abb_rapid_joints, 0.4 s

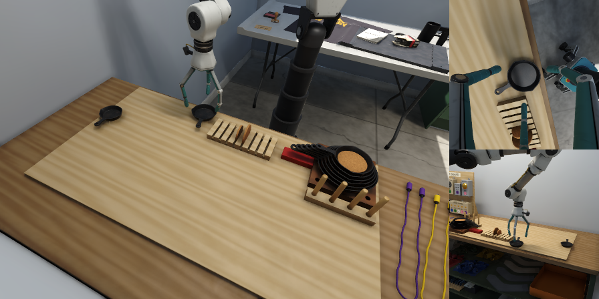R joints 46 110 -97 137 59 -48 -60, 195 -499 76, -1 0 -100, -14 99 0, 116, tips 0 -65 199, 55 32 200, -56 32 199. Torso joints 484. Base. Camera 916 -596 596, -66 18 -73, 20 98 6
MoveAbsJ [45.5,110.4,-97.0,137.3,58.8,-47.7,-59.7], vmax, fine, tool0;
g_MoveTo 116.3;
Set_thumb [0.0,-64.7,199.2];
Set_index [55.5,32.0,199.6];
Set_middle [-56.2,32.3,199.5];
Set_torso [483.8];
Set_base [0.0,0.0,0.0];

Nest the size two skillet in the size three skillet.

MoveAbsJ [45.3,109.8,-97.7,137.0,57.4,-47.1,-58.9], vmax, fine, tool0;
g_MoveTo 116.7;
Set_index [55.7,32.2,199.5];
Set_middle [-56.5,32.0,199.4];
